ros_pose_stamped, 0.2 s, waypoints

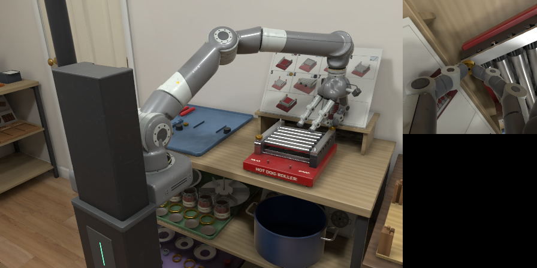R 655 -353 134, 6 0 -100, -89 46 -5, 4, tips 0 -15 176, 30 125 157, 0 13 177, -30 125 157. Base. Camera -592 -725 620, 72 58 -39, 61 -79 -5
pose: {position: {x: 0.6545, y: -0.3529, z: 0.1342}, orientation: {x: -0.519, y: 0.854, z: -0.016, w: 0.024}}
gripper: {position: 0.0043}
thumb: {thumb_x: 0.0000, thumb_y: -0.0151, thumb_z: 0.1759}
index: {index_x: 0.0303, index_y: 0.1248, index_z: 0.1569}
middle: {middle_x: 0.0000, middle_y: 0.0125, middle_z: 0.1774}
ring: {ring_x: -0.0303, ring_y: 0.1246, ring_z: 0.1569}
base: {forward: 0.0000, left: 0.0000, turn_left: 0.000}

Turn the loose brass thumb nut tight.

pose: {position: {x: 0.6571, y: -0.3513, z: 0.1301}, orientation: {x: -0.299, y: 0.954, z: -0.009, w: 0.030}}
gripper: {position: 0.0062}
thumb: {thumb_x: 0.0000, thumb_y: -0.0154, thumb_z: 0.1762}
index: {index_x: 0.0303, index_y: 0.1239, index_z: 0.1576}
middle: {middle_x: 0.0000, middle_y: 0.0145, middle_z: 0.1794}
ring: {ring_x: -0.0303, ring_y: 0.1244, ring_z: 0.1573}
base: {forward: 0.0001, left: 0.0000, turn_left: 0.000}
